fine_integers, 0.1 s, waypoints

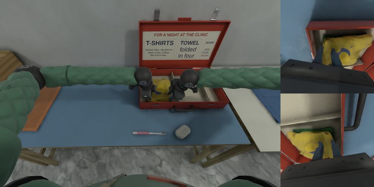R 618 -189 81, 23 24 -94, -97 -4 -25, 26. L 617 -65 81, 17 -24 -96, 96 -19 22, 26. Base. Head 0 50. Camera 140 -3 683, 64 0 -77, 0 -100 0
61800,-18912,8073,-20551,19057,-172,2576,61718,-6528,8100,22181,17809,-252,2552,0,0,0,-8,8711

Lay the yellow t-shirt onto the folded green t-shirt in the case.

61272,-19667,10516,-20458,19111,-292,2576,61521,-5667,10624,22142,17840,-209,2552,0,0,0,-36,8664
